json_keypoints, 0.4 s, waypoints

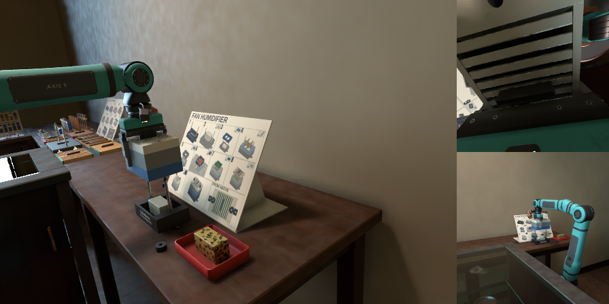R 482 69 181, 0 0 -100, -100 -9 0, 100. Camera 250 -765 407, 50 82 -27, 84 -54 -10
{"arm": {"points": [482.0, 68.5, 301.0, 541.4, 74.2, 180.9, 422.1, 63.5, 181.1]}}

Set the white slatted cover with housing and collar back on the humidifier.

{"arm": {"points": [482.0, 69.1, 291.1, 536.4, 73.8, 171.0, 427.1, 64.0, 171.3]}}
